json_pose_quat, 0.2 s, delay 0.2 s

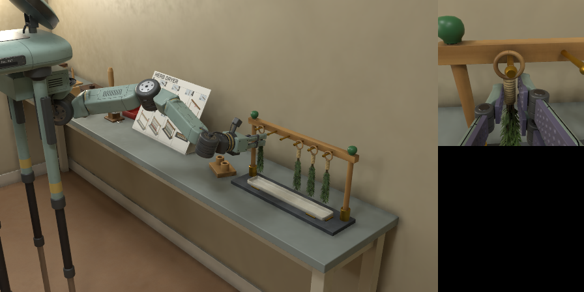R 681 -626 200, 99 -4 -17, -4 -100 -3, 15. Base. Camera -549 -1769 892, 62 68 -40, 74 -67 1
{"arm": {"position": [0.681, -0.626, 0.200], "rotation": [0.004, 0.763, -0.025, 0.646], "gripper": 0.015}, "base": [0.000, 0.000, 0.000]}

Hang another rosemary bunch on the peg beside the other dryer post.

{"arm": {"position": [0.681, -0.625, 0.200], "rotation": [0.006, 0.761, -0.023, 0.648], "gripper": 0.030}}
